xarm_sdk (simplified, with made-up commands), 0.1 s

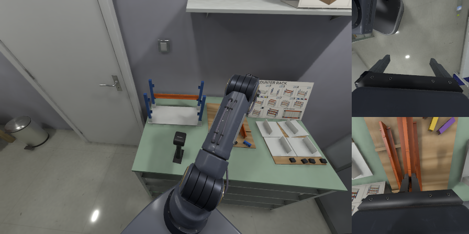R 189 -766 102, 0 0 -100, 82 58 0, 6. L 90 440 253, 0 0 -100, -34 94 0, 110. Base. Head -45 48. Camera 26 -58 743, 47 -47 -75, -71 -71 0
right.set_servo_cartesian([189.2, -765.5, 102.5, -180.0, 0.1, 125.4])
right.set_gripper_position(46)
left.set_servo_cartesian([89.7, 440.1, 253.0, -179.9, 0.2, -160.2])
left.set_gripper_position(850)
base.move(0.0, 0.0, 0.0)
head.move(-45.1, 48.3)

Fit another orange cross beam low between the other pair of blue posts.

right.set_servo_cartesian([196.7, -731.1, 140.5, -179.9, -0.4, 116.9])
right.set_gripper_position(0)
left.set_servo_cartesian([89.7, 440.1, 252.8, -179.8, 0.2, -160.2])
head.move(-44.9, 48.3)
